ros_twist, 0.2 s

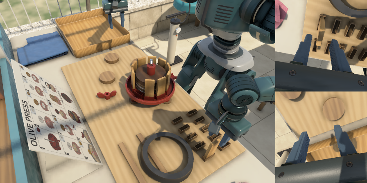R 390 -331 222, 0 0 -100, 98 -18 0, 47. L 389 363 147, 0 1 -100, -1 -100 -1, 34. Base. Camera 768 524 694, -35 -61 -71, -86 51 -1

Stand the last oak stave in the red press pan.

right_twist: {linear: {x: 0.000, y: 0.000, z: 0.000}, angular: {x: 0.00, y: 0.00, z: 0.00}}
right_gripper: {position: 0.047}
left_twist: {linear: {x: -0.003, y: 0.000, z: -0.093}, angular: {x: 0.00, y: 0.00, z: -0.03}}
left_gripper: {position: 0.034}
cmd_vel: {linear: {x: 0.000, y: 0.000}, angular: {z: 0.00}}
